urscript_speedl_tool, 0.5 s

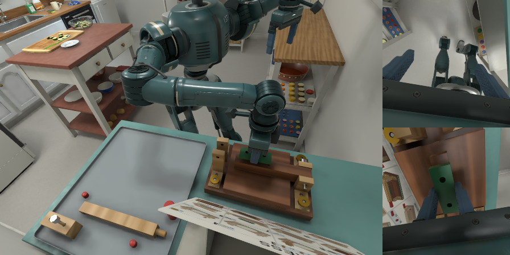R 144 477 348, 0 100 2, 33 -2 94, 31. L 306 327 735, 0 100 0, -81 0 -59, 110. Base. Camera 613, -7 70 71, 100 10 0

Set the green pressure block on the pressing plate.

speedl(in_tool([-0.022, -0.002, 0.008, 0.01, -0.01, 0.00]), a=5) # right
rq_move(253) # right
speedl(in_tool([0.000, 0.000, 0.000, 0.00, 0.00, 0.00]), a=5) # left
rq_move(0) # left
set_base([0.000, 0.000, 0.000])
